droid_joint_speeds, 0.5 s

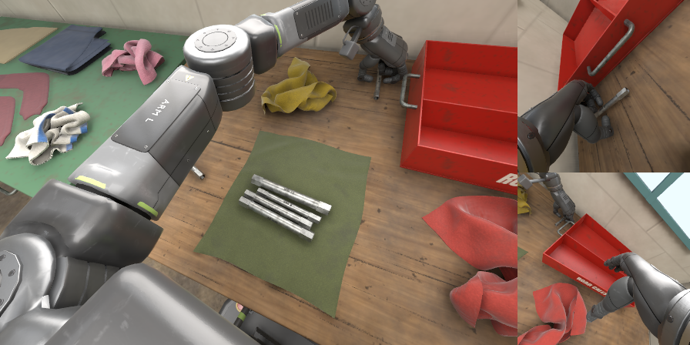R joints 122 60 -68 122 -94 96 -124, 459 -223 1003, 0 0 -100, 99 10 0, 96, tips 15 -12 123, 21 106 124, 4 106 125, -13 107 122, -28 104 102. L joints 104 10 -92 35 119 -60 -67, 734 49 797, 21 3 -98, -17 99 0, 12, tips 17 -28 107, 17 -66 107, 6 -44 74, -9 -40 66, -22 -39 60. Torso joints 135. Base. Head 30 47. Camera 180 38 1191, 40 34 -85, 48 -87 -12

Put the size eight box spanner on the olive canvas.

[0.00, 0.00, 0.00, 0.00, 0.00, 0.00, 0.00, 0.00, 0.000, 0.000, 0.000, 0.000, 0.000, 0.000, 0.000, 0.000, 0.000, 0.000, 0.000, 0.000, 0.000, 0.000, 0.000, 0.00, 0.00, 0.00, 0.00, 0.00, 0.00, 0.00, 0.97, 0.000, -0.007, 0.000, 0.003, 0.011, 0.000, 0.000, 0.000, 0.000, 0.000, 0.000, 0.000, 0.000, 0.000, 0.000, 0.000, 0.000, 0.000, 0.000, 0.00, 0.00]
